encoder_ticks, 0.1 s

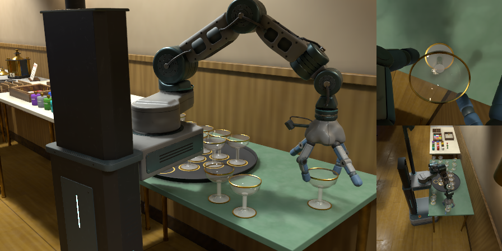R joints -19 95 50 84 0 46 -47, 328 -386 800, 0 0 -100, 88 -48 0, 85, tips 0 -52 158, 130 0 132, 0 52 157, -130 0 132. Torso joints 584. Base. Camera -729 -753 1227, 75 61 -26, 62 -78 -2
1829,3129,2618,3006,2048,2567,1508,85,0,-52,158,130,0,132,0,52,157,-130,0,132,584,0,0,2048

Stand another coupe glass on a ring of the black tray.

1829,3129,2618,3006,2048,2567,1509,68,0,-51,158,130,0,132,0,45,157,-130,0,132,584,0,0,2048
